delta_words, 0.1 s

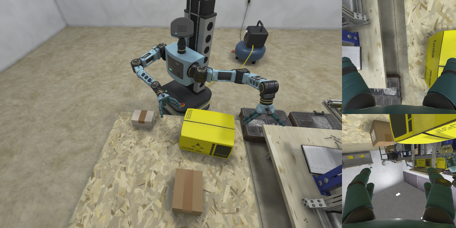R -28 742 685, 45 13 -88, 89 -12 43, 112, tips 19 -66 131, 19 66 131, -19 66 131, -19 -66 131. L 495 731 546, 9 93 -37, -96 18 21, 112, tips 19 94 113, 19 -95 113, -19 -95 113, -19 95 113. Camera 1004, -3 75 66, 100 3 0

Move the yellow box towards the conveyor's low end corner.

R down 27t500500500i500500500m500500500r500500500 L down 26t500499500i500501501m500501501r500499501
